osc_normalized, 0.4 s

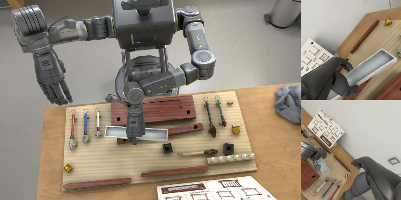R 500 -296 415, 0 0 -100, 98 18 0, 96, tips 15 -12 123, 21 106 124, 4 106 125, -13 107 122, -28 104 102. L 599 -94 107, 0 11 -99, -98 20 2, 45, tips 15 -16 124, 24 -76 125, 6 -76 125, -10 -43 56, -22 -41 51. Base. Camera 888 -45 1090, -41 3 -91, 11 99 -2

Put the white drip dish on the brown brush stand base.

[0.000, 0.000, 0.000, 0.000, 0.000, 0.000, -1.00, 0.000, 0.000, 0.000, 0.000, 0.000, 0.000, 0.000, 0.000, 0.000, 0.000, 0.000, 0.000, 0.000, 0.000, 0.000, -0.502, 0.306, -0.038, -0.057, 0.048, 0.154, 0.37, 0.000, 0.000, 0.000, 0.000, 0.000, 0.000, 0.000, 0.000, 0.000, 0.000, 0.000, 0.000, 0.000, 0.000, 0.000, 0.000, 0.000, 0.000]
